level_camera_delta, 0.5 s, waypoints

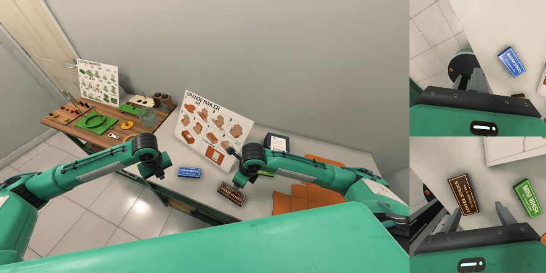R 158 584 244, 0 100 0, 64 0 77, 79. L -185 553 258, 0 100 0, 83 0 56, 0. Base. Head -9 49. Camera 673, 0 75 66, 100 0 0

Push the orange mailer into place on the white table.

R500500500500500500500 L500500500500500500500 B500500359
